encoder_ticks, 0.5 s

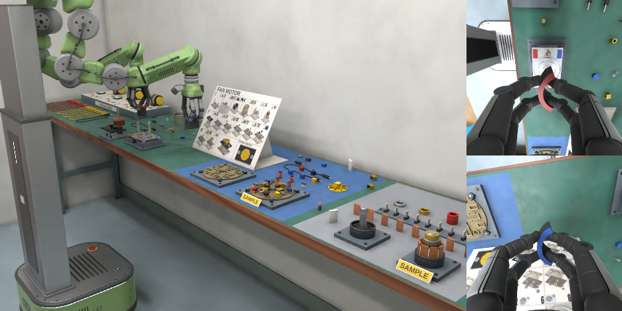R joints 24 -24 86 47 126 140 18, 442 -362 171, 0 0 -100, 11 99 0, 5, tips 19 -12 146, 18 9 146, -18 8 146, -18 -13 146. L joints -40 -23 72 68 69 -158 -73, 372 -43 179, 1 0 -100, 100 -2 1, 4, tips 18 10 145, 18 -10 145, -18 -10 146, -18 11 145. Torso joints 755. Base. Camera -685 -2009 641, 60 74 -30, 77 -63 -2
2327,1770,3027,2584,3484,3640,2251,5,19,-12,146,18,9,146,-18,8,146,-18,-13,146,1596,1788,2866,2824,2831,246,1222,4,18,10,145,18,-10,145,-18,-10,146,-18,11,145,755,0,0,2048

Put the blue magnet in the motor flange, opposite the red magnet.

2326,1770,3033,2581,3480,3645,2247,0,18,10,134,20,-21,128,-16,-20,129,-16,15,132,1575,1766,2767,2858,2659,456,1072,0,19,-9,135,16,18,129,-20,20,128,-20,-17,129,753,0,0,2048
